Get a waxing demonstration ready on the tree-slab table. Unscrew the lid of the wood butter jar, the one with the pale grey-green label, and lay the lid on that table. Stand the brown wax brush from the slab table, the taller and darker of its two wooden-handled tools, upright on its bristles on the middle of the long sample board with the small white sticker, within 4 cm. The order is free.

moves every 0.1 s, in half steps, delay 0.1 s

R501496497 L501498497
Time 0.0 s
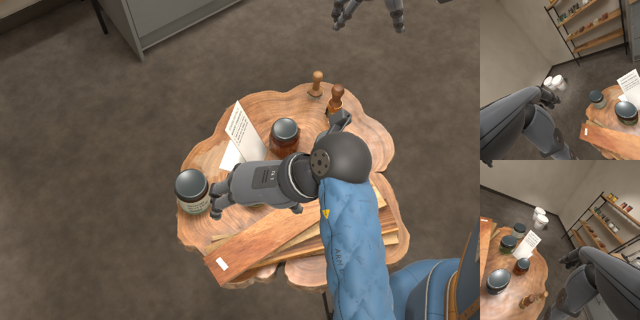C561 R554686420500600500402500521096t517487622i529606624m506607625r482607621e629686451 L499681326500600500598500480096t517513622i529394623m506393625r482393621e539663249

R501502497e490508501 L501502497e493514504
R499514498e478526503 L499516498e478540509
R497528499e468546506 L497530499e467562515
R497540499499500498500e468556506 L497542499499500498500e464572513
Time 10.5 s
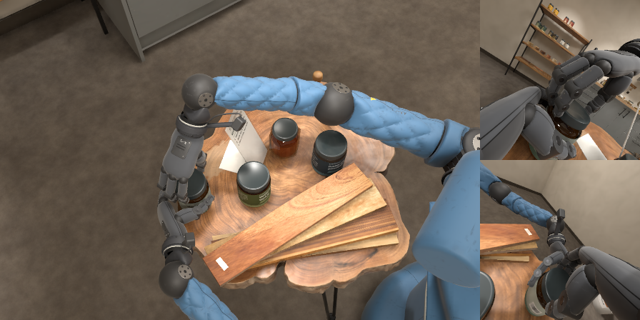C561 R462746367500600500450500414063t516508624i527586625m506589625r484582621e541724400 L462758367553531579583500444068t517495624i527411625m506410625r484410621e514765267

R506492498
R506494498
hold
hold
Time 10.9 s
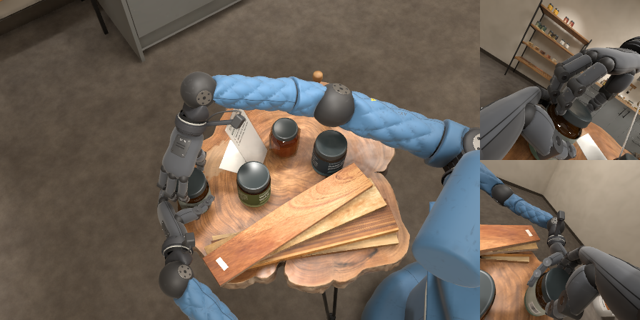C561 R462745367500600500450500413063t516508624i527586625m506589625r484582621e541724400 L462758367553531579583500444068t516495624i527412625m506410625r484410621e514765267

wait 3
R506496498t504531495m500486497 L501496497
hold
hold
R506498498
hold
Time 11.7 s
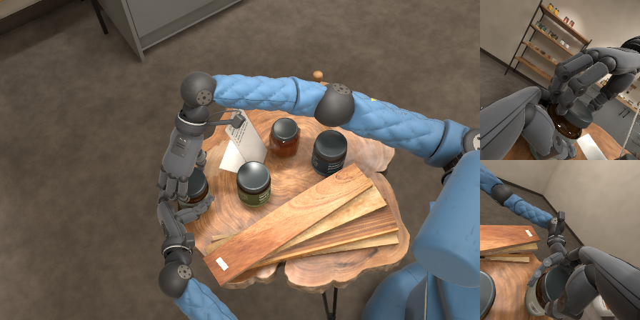C561 R462745366500600500450500413063t516508624i527586625m506588624r484582621e541724400 L461758367553531579583500444068t516495624i527412625m506410625r484410621e514765267

R506494498 Lt501483499i499510500m500506499r500503500
R506488498 Lt501500500i500501500m500501500r500501500
R511472496500502500500 Lt500501500i500499500m500499500r500499500
R520452498502504499500 Lt500501500i500498500m500498500r500498500
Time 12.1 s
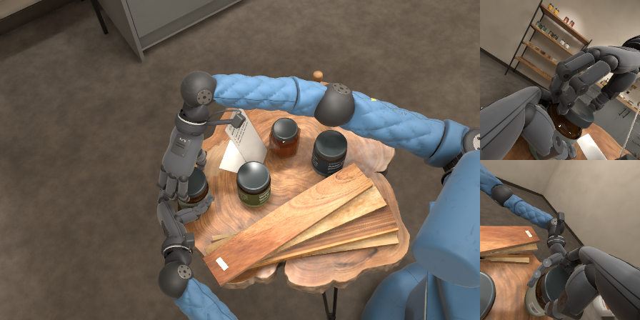C561 R462744366500600500450500413063t516508624i527586625m506588624r484582621e541723399 L461758367553531579583500444069t517496623i527411625m506410625r483409621e514765267

R532432500502508499500e514466506 Lt500501500i500498500m500497500r500497500
R545422503500510500500e522464524 Lt500501500i500497500m500497500r500497500
R555418508500512500500 Lt500508500i501492500m500492500r499492500
R561414512500512500500 Lt500511500i501489500m500489500r499492500
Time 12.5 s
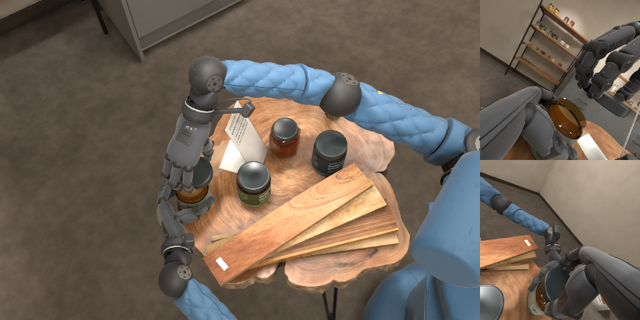C561 R468731367500600500446501416063t517508624i527586625m506588624r484582621e545716403 L461758367553531579583500444075t517499623i528409625m506407625r483407621e514765267

R562430522500510500500 L504500499t500510499m500492500r499493500
R563448539500510500500t504532495m500487498 Lt500504500
R564468557500512500500 L501496497
R566486569500512500500 L497494490
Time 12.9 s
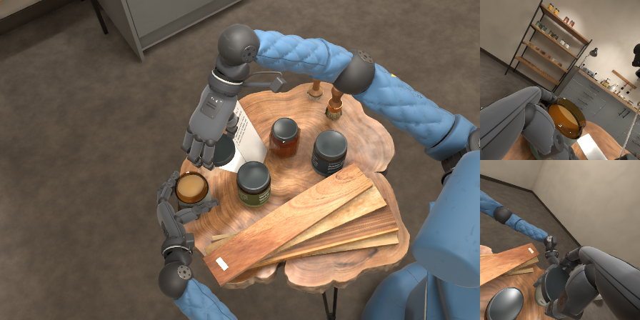C561 R481715372500600501438500421063t517508624i527586625m506588624r484582621e552711413 L461758367553531579583500444096t516510623i529398625m506397625r482398621e514765267

R567496578499510498500e551518574 L491490480
R567498579499510498500e555514569 L483486466
R567496579500512500500 L474480452
R565496578500512500500 L467476443
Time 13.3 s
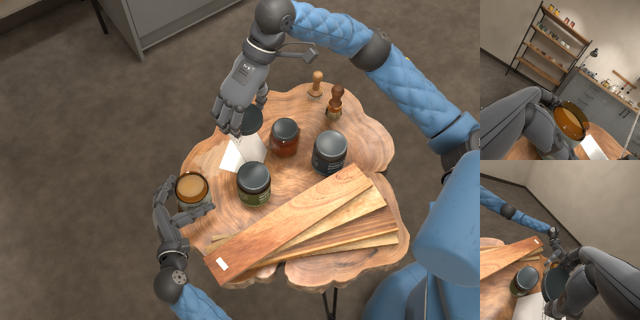C561 R495714389500600500432500427063t517508624i527586625m506588624r484582621e564714431 L459757363553531579583500444095t517509623i529398625m506397625r482398621e513764265

R558506576499510498500 L468468439
R550518572499510498500 L478452438
R535536564499512498500 L487438439
R516560556500512500500 L495428443
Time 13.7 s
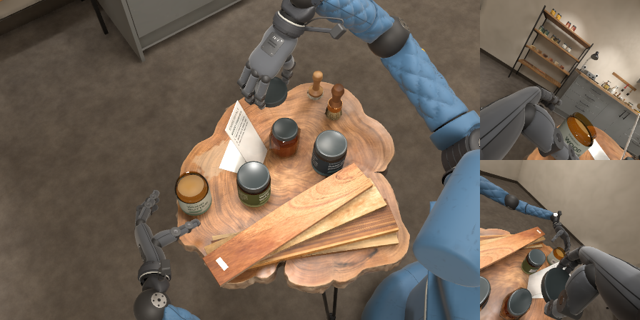C561 R509717408500600500425500434063t517508624i527586625m506588624r484582621e580721445 L451748348553531579583500444095t517509623i529398625m506397625r482398621e511756260

R501578550500510500500e537546530 L498434454
R497586549502510499500e538542526 L500454468
R496586547502510499500 L502474480
R497584543500510500500
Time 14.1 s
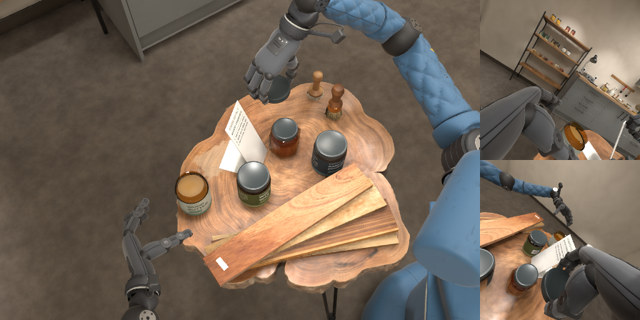C561 R509733419500600500420500440063t517508624i527586625m506588624r484582621e587729450 L450737340553531579583500444095t517509623i529398625m506397625r482398621e510752256

R498584532500508500500 L503496497
R500584519500506500500
R501578508
R501572502
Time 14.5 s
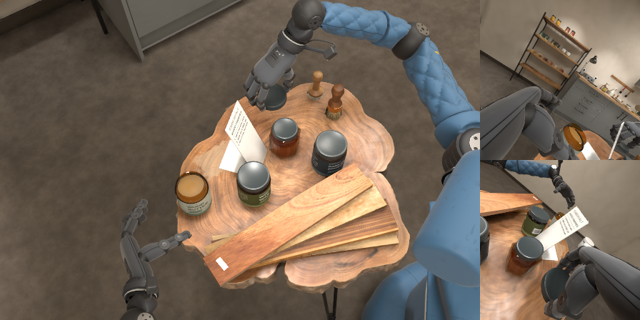C561 R508752426500600500416500445063t517508624i527586625m506588624r484582621e595738454 L450736339553531579583500444095t517509623i529398625m506397625r482398621e510751256

R501560497
R501542497e507508502
R501524497
R501510497
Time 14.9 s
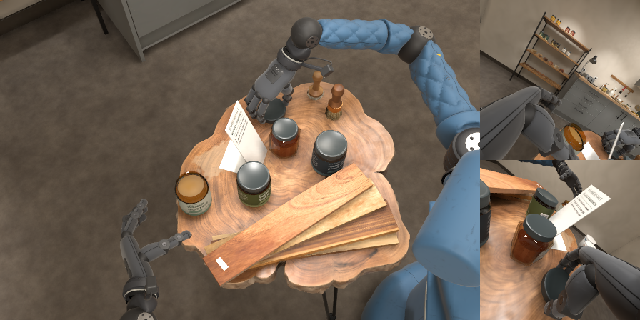C561 R508767427500600500416500445063t517508624i527586625m506588624r484582621e599742455 L450736340553531579583500444095t517509623i529398625m506397625r482398621e510751256

R502504499
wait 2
Rt501516499i500491500m500493500
Rt500501500i500499500m500499500
Rt500499500i500501500m500501500r500501500
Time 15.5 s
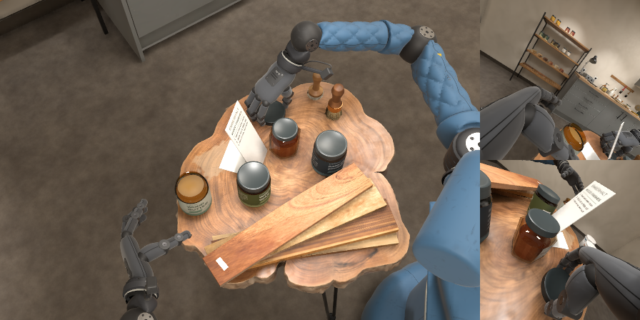C561 R508768427500600500416500445064t517507624i527586625m506588624r484582621e600742455 L450736339553531579583500444095t517509623i529398625m506397625r482398621e510751256

R501498497t500499500i500502500m500502500r500502500
Rt500499500i500502500m500503500r500503500
Rt500499500i500503500m500503500r500504500
Rt500491500i501508500m500510500r499512500
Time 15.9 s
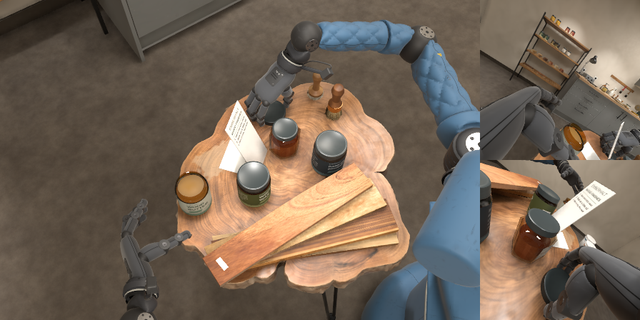C561 R508768427500600500416500445069t517504624i527589625m506590624r484584621e600742455 L450736340553531579583500444095t517509623i529398625m506397625r482398621e510751256

Rt500489500i501509500m500514500r499513500
Rt500492500m500514500r499511500
Rt500498500m500510500
R501490497
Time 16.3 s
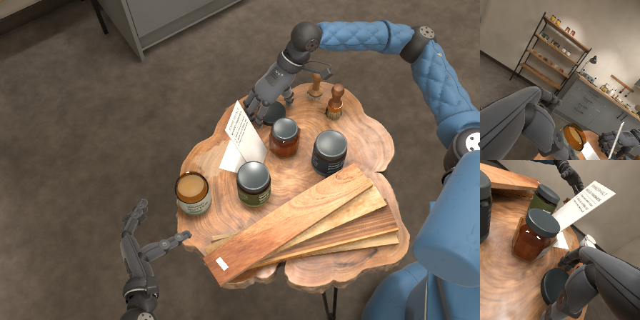C561 R508768427500600500416500445090t517494624i528598625m506604624r483597621e600742455 L450736340553531579583500444095t517509623i529398625m506397625r482398621e510751256

R501478497
R501462497m500496500
R504452499m500492500
R503452497
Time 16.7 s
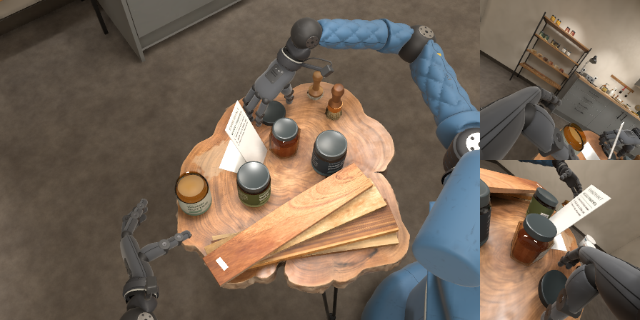C561 R508763427500600500416500445089t517495624i528598625m506605624r483598621e598740455 L450736340553531579583500444095t517509623i529398625m506397625r482398621e510751256

R501458497m500495500
R499472498
R502486499
hold
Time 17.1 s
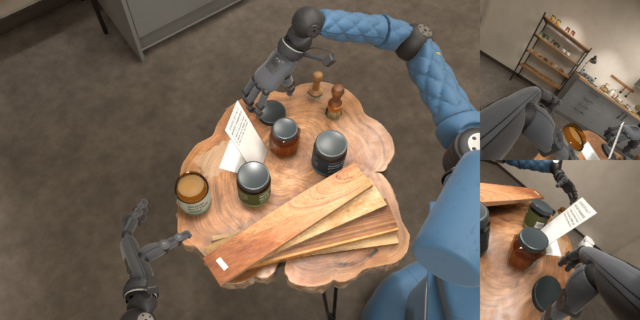C561 R508756427500600500416500445086t517495624i528598625m506598624r483598621e596739454 L450736339553531579583500444095t517509623i529398625m506397625r482398621e510751256

R501496497
hold
R506490498t500505500i499495500m500494501r500496500
R514478498t500509500
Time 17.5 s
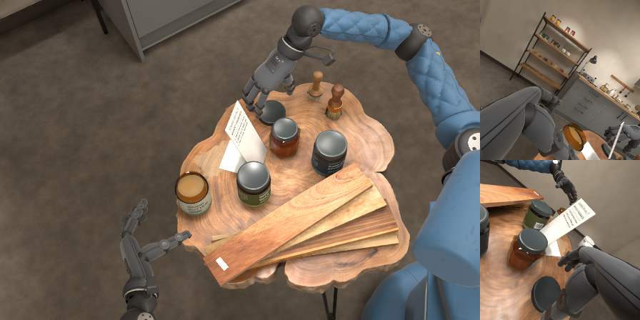C561 R508756427500600500416500445086t517496624i528598625m506598624r483598621e596739454 L450736340553531579583500444095t517509623i529398625m506397625r482398621e510751256

R529460497500498500500t500504500i500495500m500495500r500496500
R545438496500496500500t500503500i500495500m500495500r500496500
R558424496500494500500i500498500m500499500r500495500
R563420495500494500500t500512500i499493501m500497500
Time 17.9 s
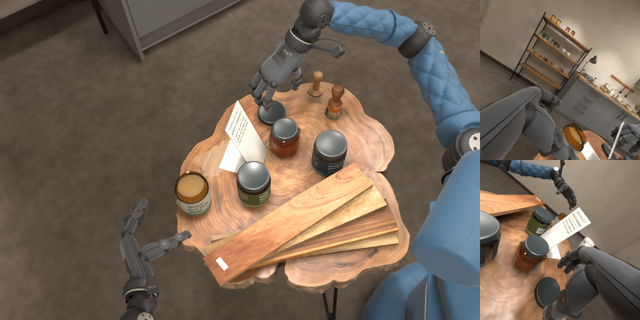C561 R514748427500600500417500444074t517502624i528592625m506592625r483593621e599737455 L450736340553531579583500444095t517509623i529398625m506397625r482398621e510751256

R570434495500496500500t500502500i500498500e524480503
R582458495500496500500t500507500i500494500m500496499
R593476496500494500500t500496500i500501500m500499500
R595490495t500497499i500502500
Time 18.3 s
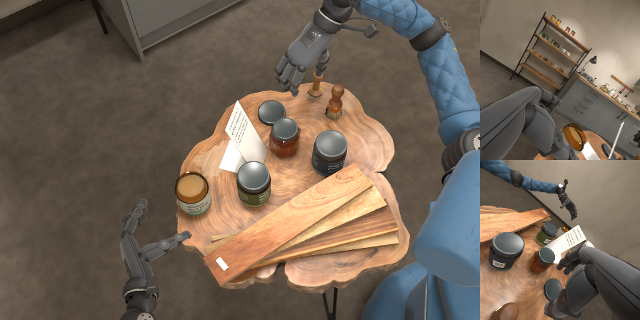C561 R530735426499600500419500441064t517507624i527587625m506589624r484590621e607734456 L450736339553531579583500444095t517509623i529398625m506397625r482398621e510751256

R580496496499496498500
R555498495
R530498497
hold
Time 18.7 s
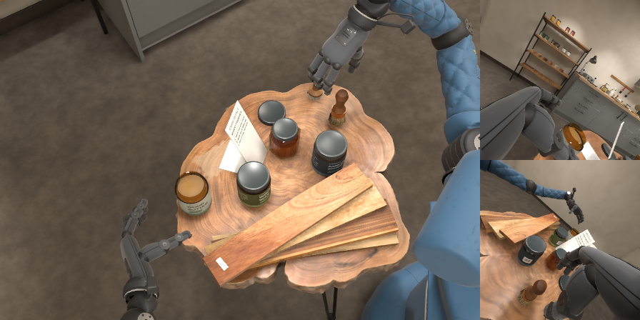C561 R547734425500600500421500439067t517505623i527589625m506589625r484590621e620736457 L450736339553531579583500444095t517509623i529398625m506397625r482398621e510751256

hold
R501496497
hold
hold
